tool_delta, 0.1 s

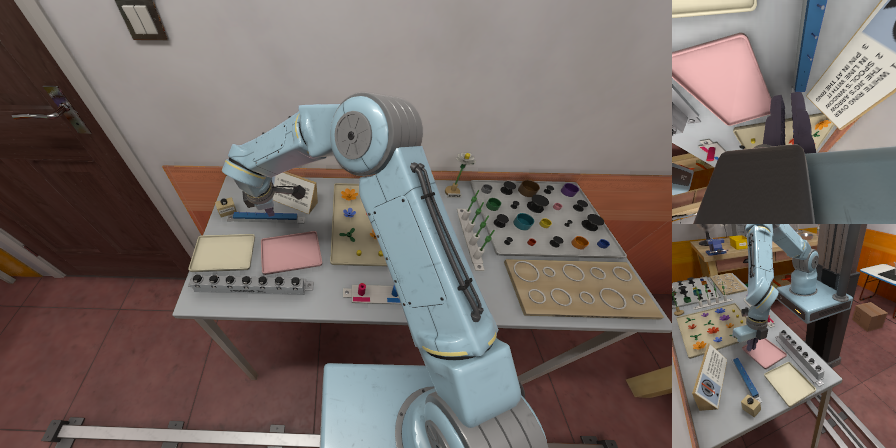R -175 596 532, 5 97 23, -23 -21 95, 8. Base. Camera 698, 0 77 63, 100 0 0

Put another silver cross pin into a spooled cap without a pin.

R498531530517521523501 B500500500
